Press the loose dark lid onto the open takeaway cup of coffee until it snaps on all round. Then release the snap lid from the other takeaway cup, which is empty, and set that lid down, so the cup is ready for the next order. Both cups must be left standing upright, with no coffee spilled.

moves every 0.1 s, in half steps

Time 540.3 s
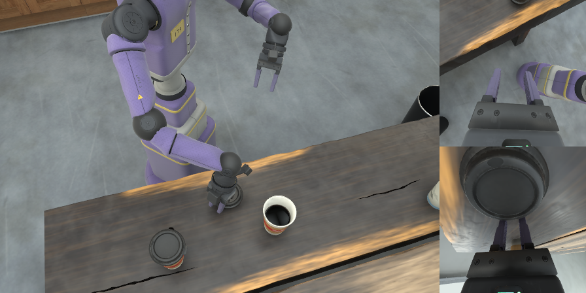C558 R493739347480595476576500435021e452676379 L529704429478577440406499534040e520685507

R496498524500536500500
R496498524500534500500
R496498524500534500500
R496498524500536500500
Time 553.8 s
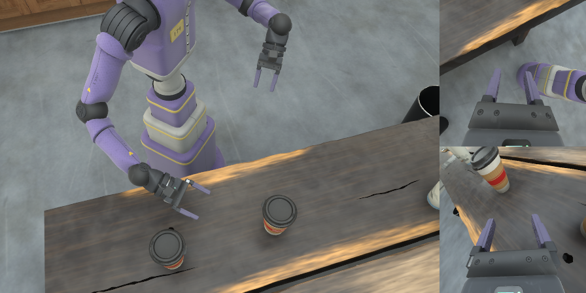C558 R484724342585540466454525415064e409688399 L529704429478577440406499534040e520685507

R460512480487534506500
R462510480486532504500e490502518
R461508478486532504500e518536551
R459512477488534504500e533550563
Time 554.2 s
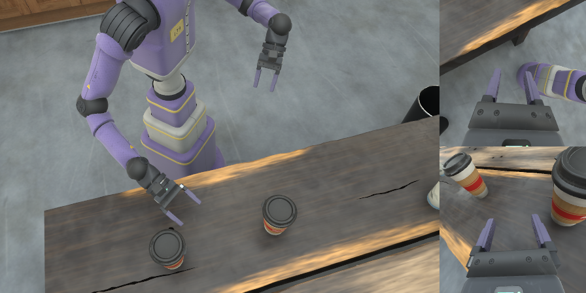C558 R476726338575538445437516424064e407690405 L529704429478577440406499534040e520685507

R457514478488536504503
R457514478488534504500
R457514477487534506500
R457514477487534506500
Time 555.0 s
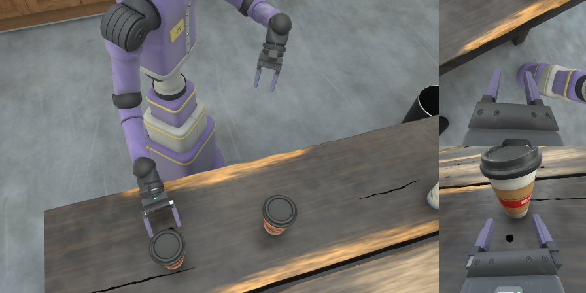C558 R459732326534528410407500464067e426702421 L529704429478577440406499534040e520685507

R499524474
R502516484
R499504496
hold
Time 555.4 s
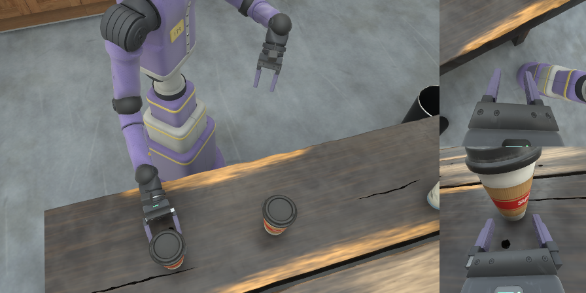C558 R459735323533528410406500465067e427701416 L529704429478577440406499534040e520685507

hold
hold
hold
R505504485
R512508472
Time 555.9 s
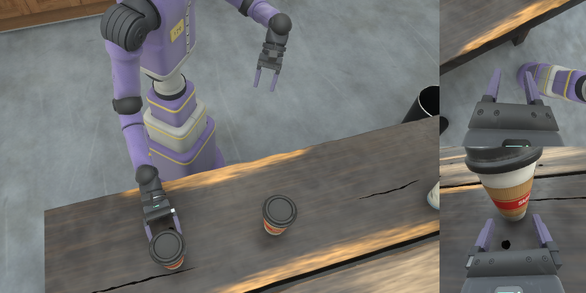C558 R460736322533528410406500465067e428701414 L529704429478577440406499534040e520685507

R512506470
R509500475
R507498479
R507496481
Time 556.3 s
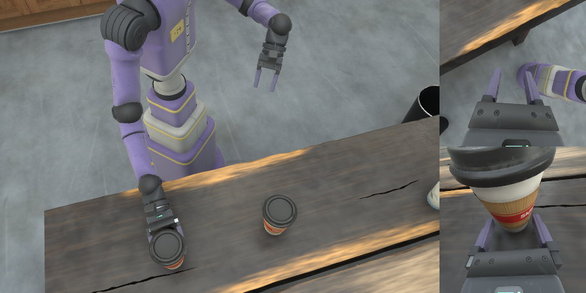C558 R462737316533528410406500465067e429699406 L529704429478577440406499534040e520685507

R505498485
R501498490
R499496496
hold
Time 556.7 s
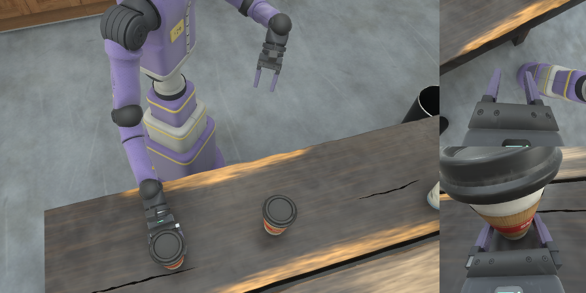C558 R463737313533528410406500465067e430698402 L529704429478577440406499534040e520685507

hold
R499498504500500500491
hold
hold
hold
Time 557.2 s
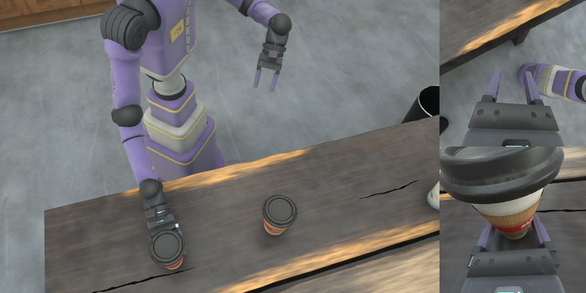C558 R463737313533528410406500465061e430698402 L529704429478577440406499534040e520685507

hold
R499498502500500500494
hold
hold
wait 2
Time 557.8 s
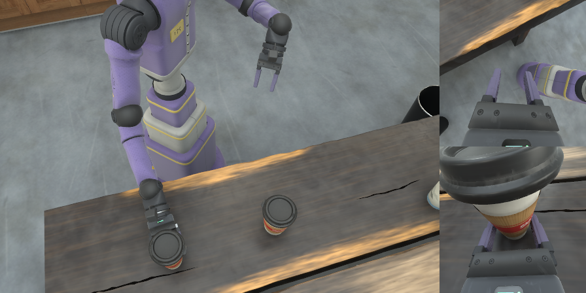C558 R463737313533528410406500465058e430698402 L529704429478577440406499534040e520685507

R507486509500494500490 L495494471
R517474519500488500500 L490488439
R531474532498480499500 L484484418501502498500
R532482535498478499503 L486486431
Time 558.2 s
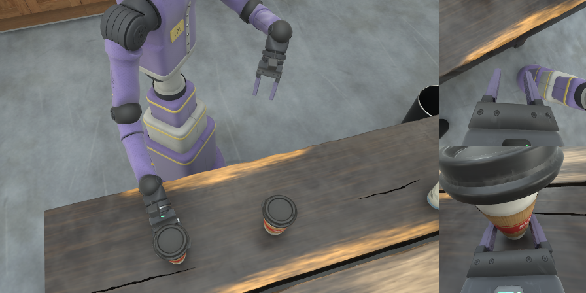C558 R467733316541528413410500457054e428699406 L528702417477577440406499535040e522684496

R518490521 L492492470
hold
hold
R499498504500498500497
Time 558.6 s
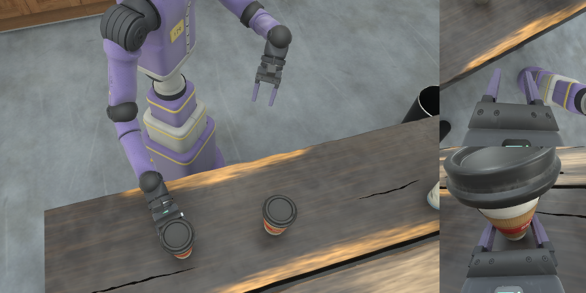C558 R469732319545528415412500453059e426699407 L527701413478577440406500535040e522684492

hold
hold
hold
R519490524500486500500 L495494477
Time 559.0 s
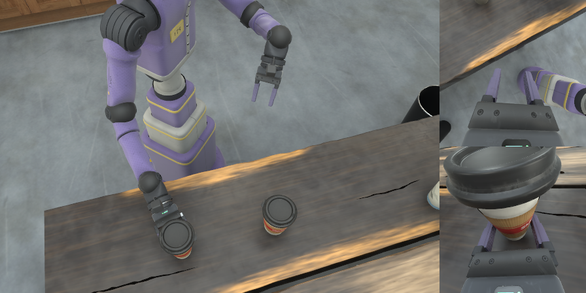C558 R469732319546528416412500452059e425698406 L527701413478577440406500535040e522684492

R540482544500474500500 L491490448500498500500
R546480550500468500500 L487486430
R549480553498464499508 L485484423498496499500
R550480556499464497500 L484484424
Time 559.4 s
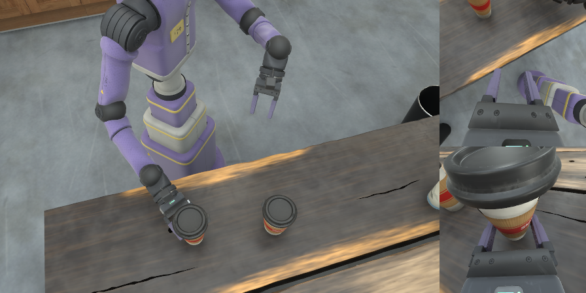C558 R477729327561528426423499437059e417695405 L525699400478577440406500534040e521681478

R550480558501464498500 L485488433
R549482560500464500500 L491500454498498499500
R549486560500464500500 L494512475
R549488560500464500507 L497510490
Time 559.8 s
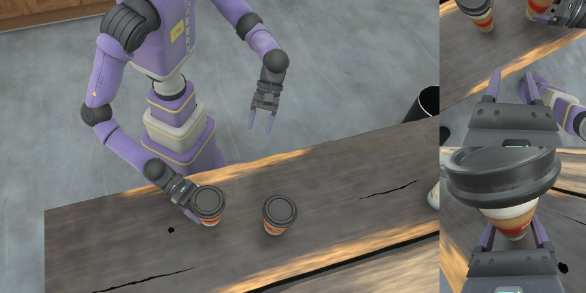C558 R489726340580528446444500417059e411688397 L522699387479577439405500532040e518677468

R547492559500464500500
R545496558500464500500
R545498558500464500500
R545502558500464500500
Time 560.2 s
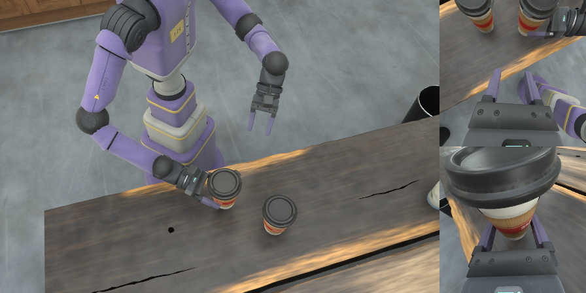C558 R499726351590528466465500406059e414681386 L522700386479576439405500532040e518677468

R543506560500464500500
R541508559500464500500
R541510559500466500500
R543510560500466500500
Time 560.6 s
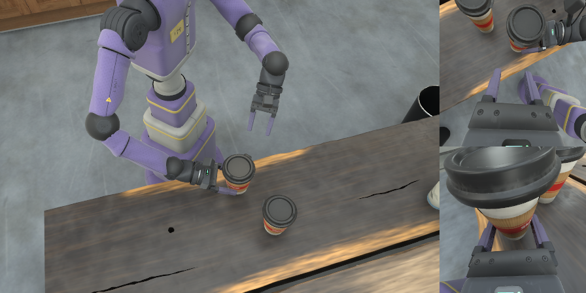C558 R508728363596527490490500400059e423678380 L522700386479576439405500532040e518677468

R543510558500464500500
R537510551500468500500
R528508542499476502500e552496491
R514502526499486502500
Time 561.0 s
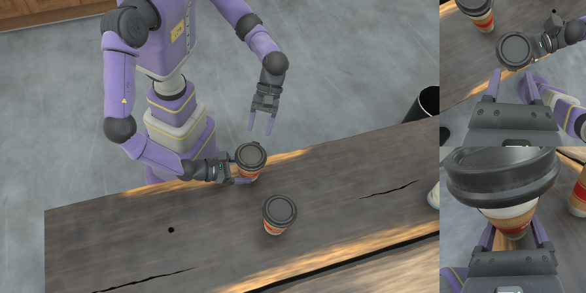C558 R518731375595527515516500401059e434678378 L522700386479576439405500532040e518677468

R503498510
R499498504
hold
L499502504
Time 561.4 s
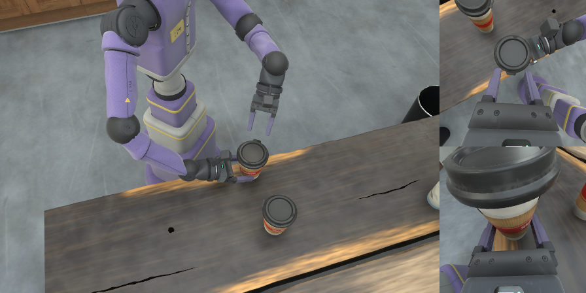C558 R518731376594528517518500402059e435678378 L522700386479576439405500532040e518677468

L499522504
L499542504
L499542504
L499532504
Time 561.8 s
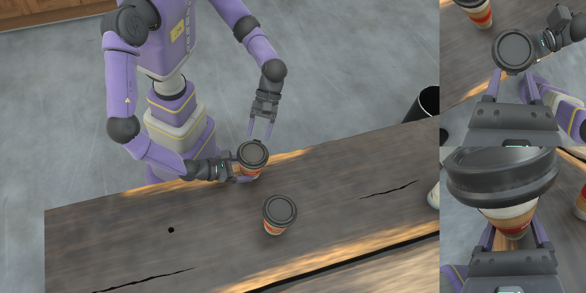C558 R519731376594528517518500402059e435678378 L522707386479576439405500532040e516680469

L499520504
L499510504
hold
hold
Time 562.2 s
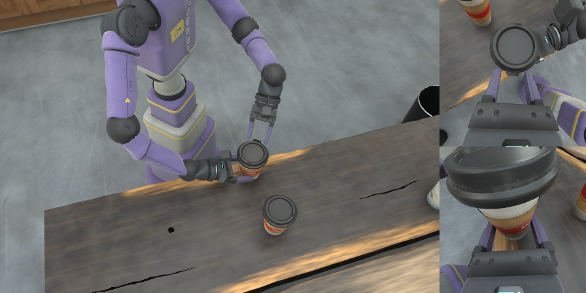C558 R519731376594528517518500402059e435678378 L522710386479576439405500532040e515681469

L499498504500502500460
hold
hold
hold
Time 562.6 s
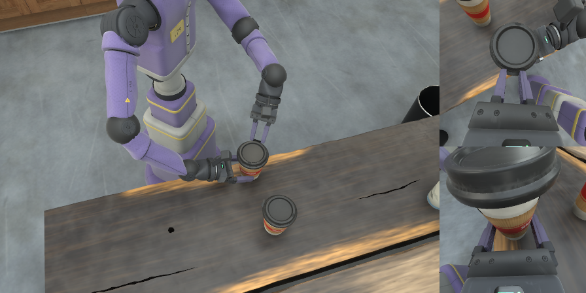C558 R519731376594528517518500402059e435678378 L522710386479577439406500533021e515681469

hold
L499494504
L499486504
L499474504
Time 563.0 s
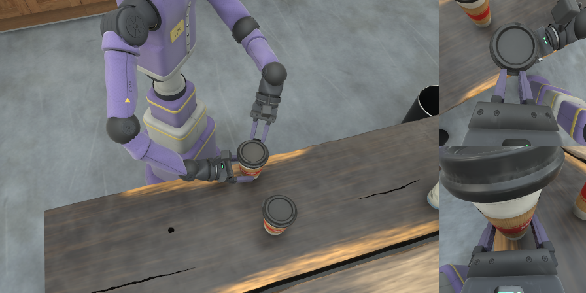C558 R519731376594528517518500402059e435678378 L522709386479577439406500533020e515680469

L499466504
L497454503
L497446503
L499446504e516474491
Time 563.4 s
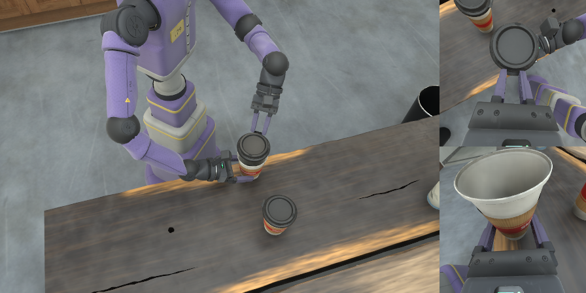C558 R519731376594528517518500402059e435678378 L522698386479577439406500533020e517678468

L499454504
L499474504
L499490504
hold
L499498504
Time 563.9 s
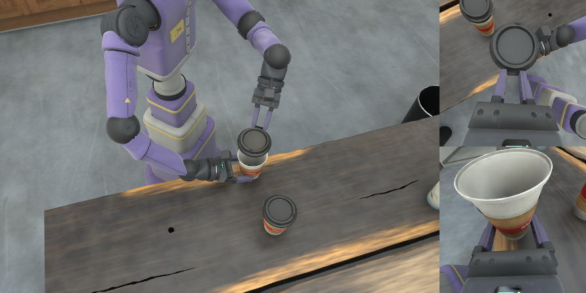C558 R519731376594528517518500402059e435678378 L522694386479576439406500533020e519675467

R496496501500502500500
R481492481500514500500
R465488460500526500500
R457486453501532498500
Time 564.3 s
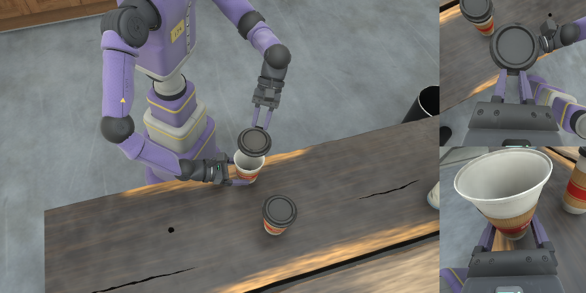C558 R515730371596528508508500400059e430677378 L522694386479576439406500533020e519675467

R456484451499534497500 L499504504500498500500
R455484448498536499500 L503528503500490500500
R455484448500536500500 L508554501500482500500
R455486448500536500500 L513574500500478500500
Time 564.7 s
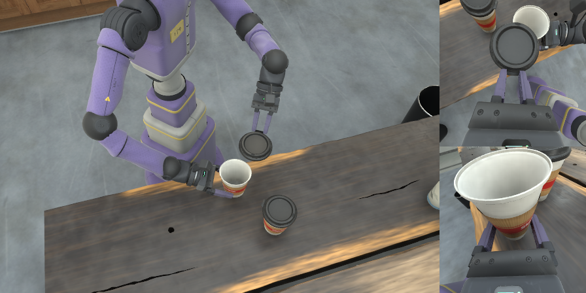C558 R505727359594528483482500402059e420676380 L523700386483577438404499526020e518678468

R453488447500536500500e473498510 L515586501498474499500
R452492449498534499500 L514590503499472497500
R452494449498534499500 L514590503501472498500
R452496449500536500500 L515588501500474500500
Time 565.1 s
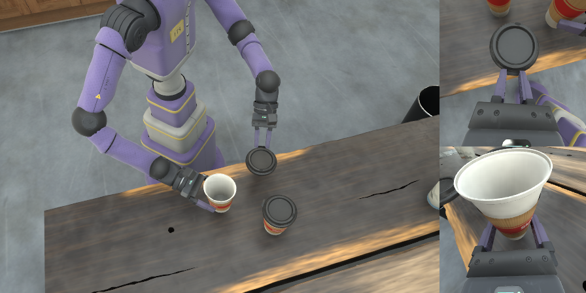C558 R494726347587528459457500410059e414675382 L527720385495577436400500507020e512685470

R453498447500536500500 L512582502498474499500
R453504447498536499500 L509566503499478497500
R450506449498536499500 L507550505501484498500
R450508450500536500500 L503534503500490500500
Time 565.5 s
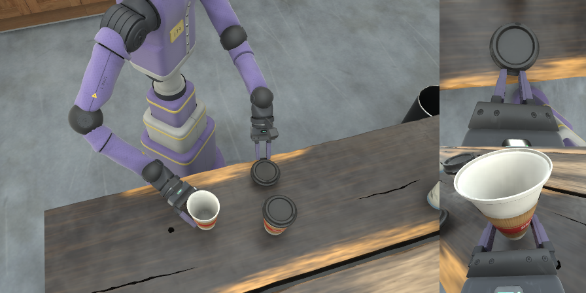C558 R484727335573528437435500424059e412676384 L529735385506577436400500491020e506687467

R450512450500536500500 L501524503
R450514449500538500500 L501520504
R450514450500538500500 L499516504
R449514452498536499500 L499508504
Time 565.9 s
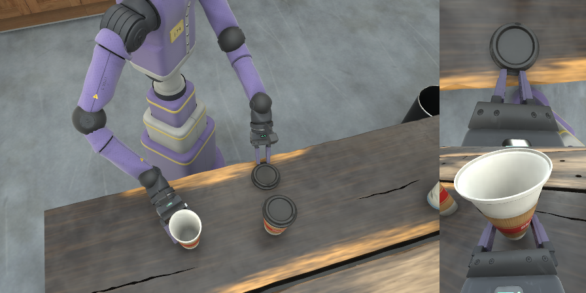C558 R473730323553528420417500444059e413679385 L530741385507576436401500490020e505686464

R451514453498534499500
R460514463500530500500
R469514474500522500500
R484512486500512500500
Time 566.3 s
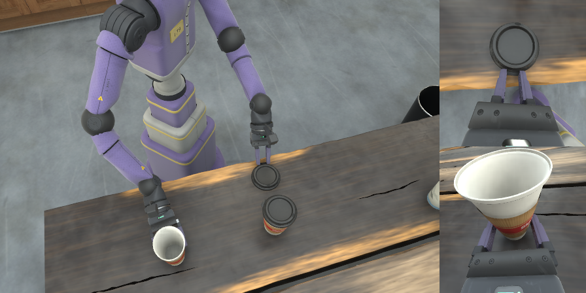C558 R464733314535528411407500463059e417683387 L530741385507576436401500489020e505685464

R495512496
R499508502
hold
hold
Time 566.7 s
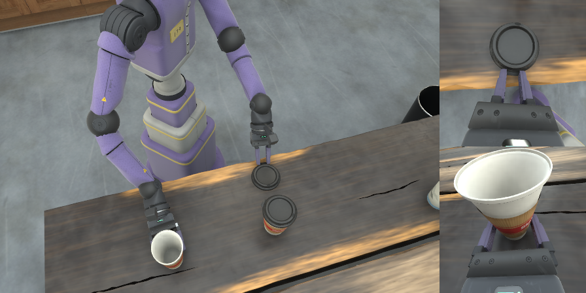C558 R463736313534528410406500465059e420685387 L530741385507576436401500489020e505685464

hold
hold
hold
L496496505
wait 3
R501498504500500500510 L499496504500500500520
hold
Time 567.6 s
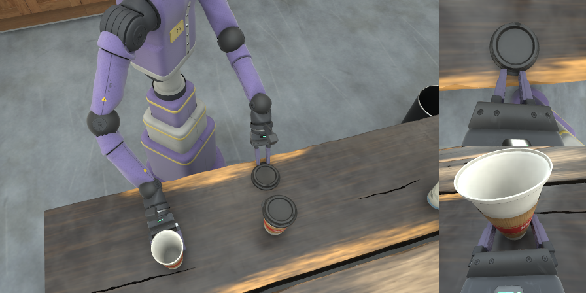C558 R463736313534528410406499465059e420685387 L530741385507577436401500490020e505686464

hold
hold
R499496504
hold
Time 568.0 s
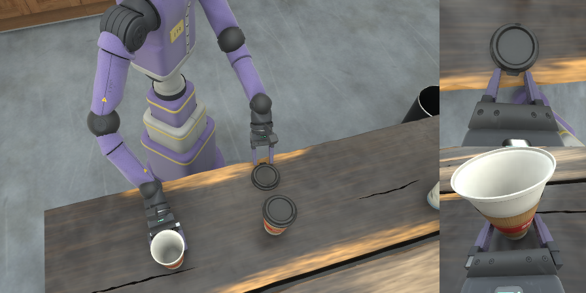C558 R464736313534528410406500465068e420685387 L530741385507577436401500490040e505686464

R495496515 L498488506
R487496536 L498470506e512502513
R480492550 L497456509e514508520
R479484554 L495452515e505512521
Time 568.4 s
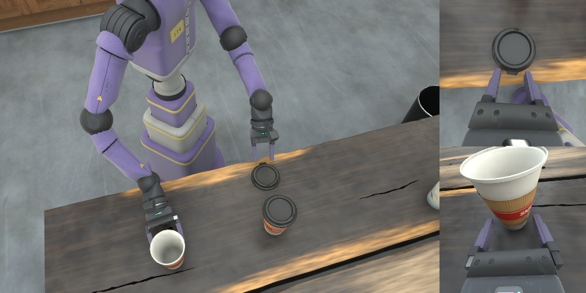C558 R461735319534528410406500465068e414683389 L530736385507577436401500489040e507687468

R480472552 L495450521e496516522
R480456552 L494444528e490518522
R482450551 L496446530e486518516
R485456542 L498456525e485512507
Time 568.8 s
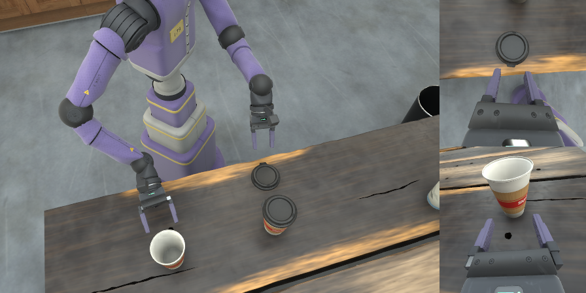C558 R457727330534528410406500465068e404675388 L529724391507576436401500489040e505692474

R491470526 L500472517e489506500
hold
R499494502 L499496504
hold
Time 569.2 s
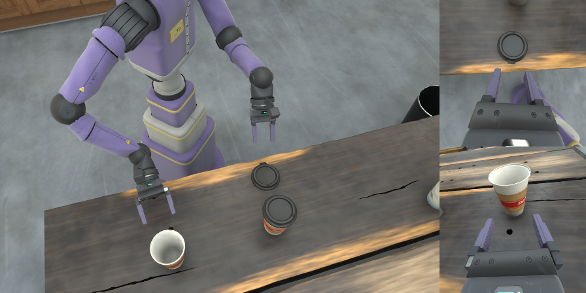C558 R456724333534528410406500465068e401671388 L529721392507577436401500490040e503693474

hold
hold
L499500502
hold
hold
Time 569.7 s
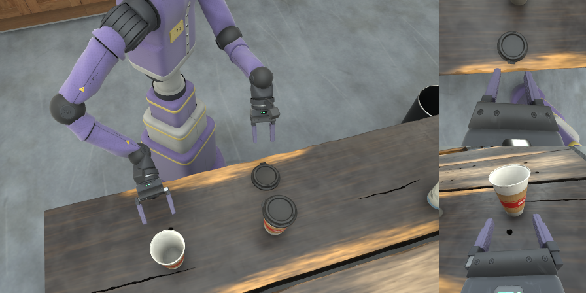C558 R456724333534528410406500465068e401671388 L529721392507577436401500490040e503693474

L499498502
hold
hold
hold
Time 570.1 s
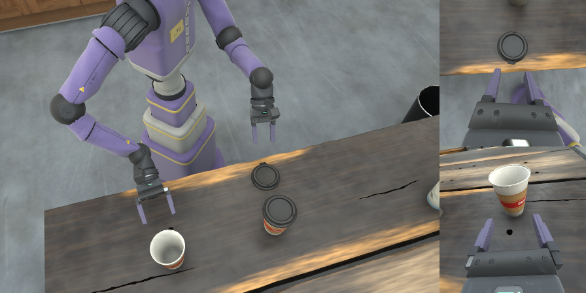C558 R456724333534528410406500465068e401671388 L529721392507577436401500490040e503693474

hold
hold
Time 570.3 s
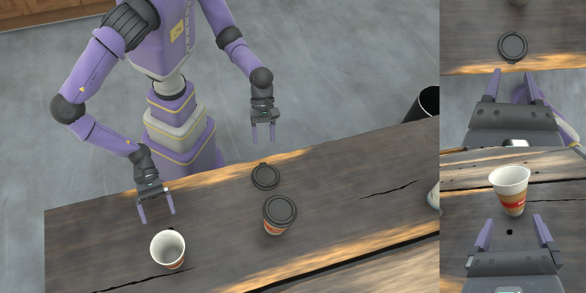C558 R456724333534528410406500465068e401671388 L529721392507577436401500490040e503693474

hold
hold
hold
hold
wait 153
done
